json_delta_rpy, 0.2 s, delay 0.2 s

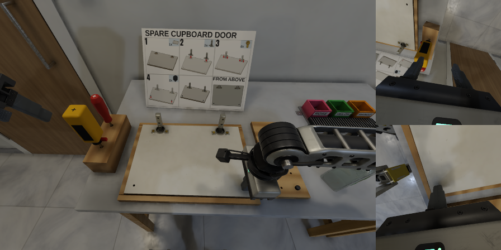R 267 -158 886, 0 0 -100, 100 -2 0, 0. L 324 315 1104, 35 0 -94, 0 100 0, 70. Base. Head 0 50. Camera 117 0 1322, 64 0 -76, 0 -100 0

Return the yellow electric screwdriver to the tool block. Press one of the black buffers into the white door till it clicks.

{"right": {"position": {"x": 0.0, "y": 0.1, "z": -3.8}}}
